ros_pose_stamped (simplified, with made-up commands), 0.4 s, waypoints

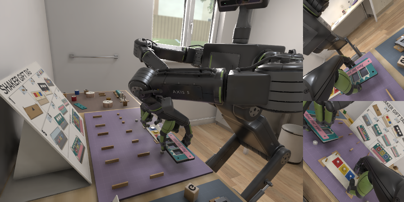R 400 -35 20, 0 -1 -100, 97 26 0, 14, tips 17 26 106, 18 67 108, 7 44 74, -10 41 65, -22 40 59. L 413 167 53, 1 -1 -100, 100 -1 1, 55, tips 15 -11 124, 25 -81 125, 6 -81 125, -10 -43 56, -22 -42 51. Base. Camera 683 568 345, -40 -86 -31, -91 40 5
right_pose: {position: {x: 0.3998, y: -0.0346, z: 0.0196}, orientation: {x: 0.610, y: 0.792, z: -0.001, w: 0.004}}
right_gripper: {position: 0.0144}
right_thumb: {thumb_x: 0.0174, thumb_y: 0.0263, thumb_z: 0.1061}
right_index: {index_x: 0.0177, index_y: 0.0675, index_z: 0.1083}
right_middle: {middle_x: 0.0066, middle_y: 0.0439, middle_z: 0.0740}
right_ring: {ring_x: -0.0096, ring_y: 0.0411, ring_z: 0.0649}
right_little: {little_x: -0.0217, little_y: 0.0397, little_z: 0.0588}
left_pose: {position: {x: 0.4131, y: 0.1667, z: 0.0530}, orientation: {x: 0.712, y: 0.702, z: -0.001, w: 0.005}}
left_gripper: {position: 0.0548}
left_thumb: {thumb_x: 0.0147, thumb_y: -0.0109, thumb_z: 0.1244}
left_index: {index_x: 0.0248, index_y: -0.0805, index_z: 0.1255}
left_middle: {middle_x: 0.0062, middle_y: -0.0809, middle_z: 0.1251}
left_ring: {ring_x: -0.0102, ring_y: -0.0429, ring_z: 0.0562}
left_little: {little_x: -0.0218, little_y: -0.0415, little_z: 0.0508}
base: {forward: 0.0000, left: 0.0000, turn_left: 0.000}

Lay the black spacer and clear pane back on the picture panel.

right_pose: {position: {x: 0.4032, y: -0.0421, z: 0.0357}, orientation: {x: 0.610, y: 0.792, z: -0.002, w: 0.004}}
right_thumb: {thumb_x: 0.0172, thumb_y: 0.0262, thumb_z: 0.1064}
right_index: {index_x: 0.0177, index_y: 0.0675, index_z: 0.1082}
right_middle: {middle_x: 0.0066, middle_y: 0.0440, middle_z: 0.0742}
right_ring: {ring_x: -0.0096, ring_y: 0.0401, ring_z: 0.0657}
right_little: {little_x: -0.0207, little_y: 0.0388, little_z: 0.0598}
left_pose: {position: {x: 0.4131, y: 0.1665, z: 0.0531}, orientation: {x: 0.712, y: 0.702, z: 0.000, w: 0.005}}
left_gripper: {position: 0.0398}
left_thumb: {thumb_x: 0.0161, thumb_y: -0.0298, thumb_z: 0.1225}
left_index: {index_x: 0.0236, index_y: -0.0707, index_z: 0.1244}
left_middle: {middle_x: 0.0057, middle_y: -0.0728, middle_z: 0.1241}
left_ring: {ring_x: -0.0105, ring_y: -0.0424, ring_z: 0.0559}
left_little: {little_x: -0.0212, little_y: -0.0411, little_z: 0.0516}
base: {forward: 0.0000, left: -0.0001, turn_left: 0.000}
